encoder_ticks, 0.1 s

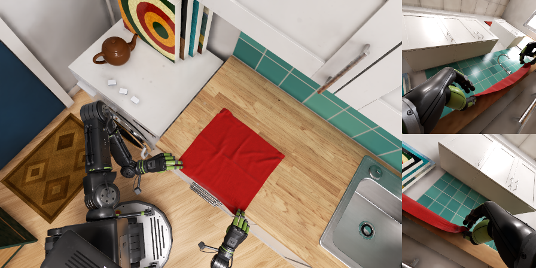R joints 46 22 -66 84 44 19 5, 561 92 924, 54 77 -32, 18 27 95, 10, tips 15 32 125, 24 57 126, 7 56 126, -10 40 66, -21 40 59. L joints 55 95 -125 138 89 85 -45, 327 331 925, 94 0 -35, -35 2 -94, 12, tips 15 -31 125, 24 -57 126, 6 -59 126, -10 -40 66, -21 -39 60. Torso joints 351. Camera 279 129 2083, 14 28 -95, 98 -14 10
2570,2301,1297,3005,2554,2265,2108,10,15,32,125,24,57,126,7,56,126,-10,40,66,-21,40,59,2670,3126,620,3617,3063,3020,1533,12,15,-31,125,24,-57,126,6,-59,126,-10,-40,66,-21,-39,60,351

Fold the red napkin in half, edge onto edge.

2568,2303,1295,3004,2552,2270,2109,0,15,38,124,24,50,125,7,49,125,-10,40,66,-21,40,58,2667,3121,617,3613,3061,3026,1534,2,15,-37,125,24,-51,126,6,-54,126,-10,-40,66,-21,-39,60,351
